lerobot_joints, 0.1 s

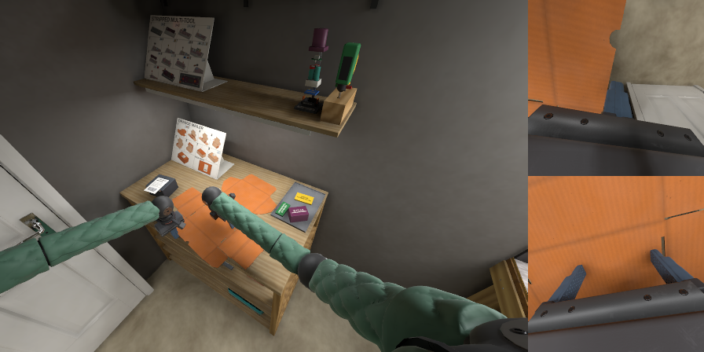R joints 32 1 -46 76 14 -98 92, 778 89 16, 11 -13 -99, -75 -66 0, 110. L joints 52 49 -81 92 63 -73 -94, 725 322 13, -2 2 -100, -65 76 3, 0. Torso joints 945. Base. Camera 144 -9 852, 74 -12 -66, -16 -99 0
{"right_j1.pos": 32.4, "right_j2.pos": 1.2, "right_j3.pos": -46.4, "right_j4.pos": 75.6, "right_j5.pos": 13.8, "right_j6.pos": -98.1, "right_j7.pos": 92.2, "right_grip.pos": 100, "left_j1.pos": 51.6, "left_j2.pos": 49.1, "left_j3.pos": -80.8, "left_j4.pos": 92.4, "left_j5.pos": 63.4, "left_j6.pos": -72.9, "left_j7.pos": -93.5, "left_grip.pos": 0, "t1.pos": 944.8, "forward.pos": 0.0, "left.pos": 0.0, "turn_left.pos": 0.0}

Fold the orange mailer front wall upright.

{"right_j1.pos": 32.2, "right_j2.pos": 1.1, "right_j3.pos": -46.6, "right_j4.pos": 74.6, "right_j5.pos": 13.6, "right_j6.pos": -97.0, "right_j7.pos": 92.2, "right_grip.pos": 100, "left_j1.pos": 51.7, "left_j2.pos": 48.4, "left_j3.pos": -80.9, "left_j4.pos": 92.0, "left_j5.pos": 62.9, "left_j6.pos": -73.1, "left_j7.pos": -93.2, "left_grip.pos": 0, "t1.pos": 943.7, "forward.pos": 0.0, "left.pos": 0.0, "turn_left.pos": 0.0}
